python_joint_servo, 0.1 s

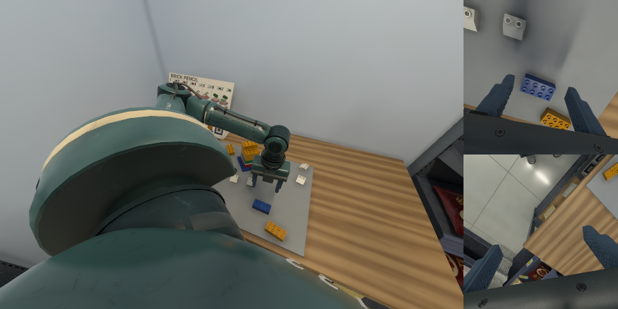R joints 112 35 -80 113 -63 103 -97, 346 -102 387, 0 0 -100, 0 100 0, 110. L joints 63 74 -82 124 73 -79 -86, 344 308 96, 0 1 -100, 68 -73 -1, 70. Torso joints 499. Base. Head 60 43. Camera 70 72 572, 36 63 -69, 87 -50 0
right.servo_j([1.961, 0.603, -1.390, 1.975, -1.106, 1.798, -1.686])
right.gripper.move(0.110)
left.servo_j([1.091, 1.290, -1.434, 2.156, 1.274, -1.381, -1.504])
left.gripper.move(0.070)
torso.move(0.499)
base.move(0.000, 0.000, 0.000)
head.move(1.050, 0.757)

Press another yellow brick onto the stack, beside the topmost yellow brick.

left.servo_j([1.058, 1.180, -1.464, 2.221, 1.194, -1.400, -1.459])
head.move(1.048, 0.757)
